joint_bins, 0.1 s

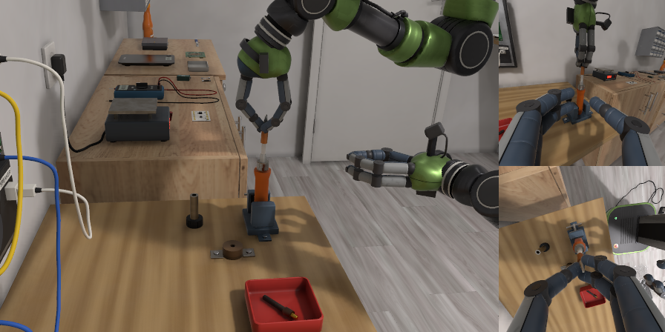R joints -23 7 106 -16 -80 -157, 517 -63 211, -6 -2 -100, -100 3 6, 0, tips 0 -8 144, 12 8 146, -12 1 143. L joints -40 -31 94 139 -33 -54, 356 -5 171, 93 -37 -2, -37 -93 -1, 22, tips 0 20 146, 12 -19 147, -12 -19 146. Torso joints 706. Camera 544 773 491, 0 -92 -40, -100 -1 4

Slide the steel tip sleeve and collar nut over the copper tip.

128 128 128 128 128 128 0 128 124 129 128 134 131 128 130 129 128 128 128 128 128 128 44 128 128 128 128 128 128 128 128 128 128
